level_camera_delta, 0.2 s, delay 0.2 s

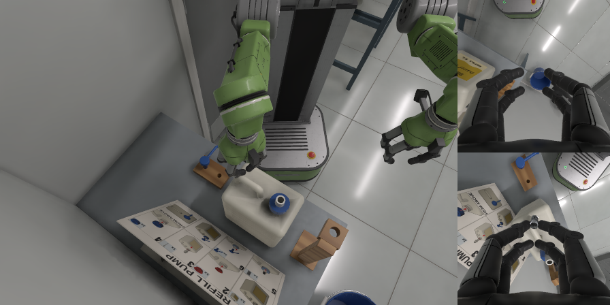R 7 613 262, 0 100 1, 87 0 49, 9, tips 19 -12 147, 18 14 147, -18 9 145, -18 -8 145. L 390 628 290, 0 100 -1, 100 0 -4, 32, tips 18 24 147, 18 -24 147, -18 -24 147, -18 24 147. Base. Camera 1657, -3 90 43, 100 4 0

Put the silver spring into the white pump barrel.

R569483436500495499491t500504499i500494498m500500500r500499499 L500500500500500500501i500500501m500500500r500500500 B500500500
